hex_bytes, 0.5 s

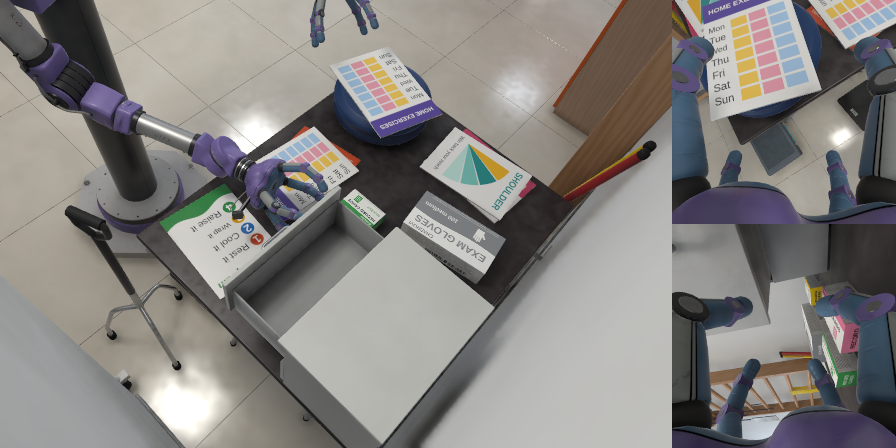R 48 1087 665, 85 1 -52, 43 55 71, 105, tips 0 -62 179, 63 0 179, 0 63 179, -63 0 179. L 126 1052 1254, 31 67 -68, -62 -40 -68, 195, tips 0 110 179, 110 0 179, 0 -110 179, -110 0 179. Camera 1949, 9 86 50, 100 -10 0

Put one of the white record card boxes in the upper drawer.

80981881B80A8227D875A800800800800800800800800800800800800800800800800800800000800800800800800800800800800800800800
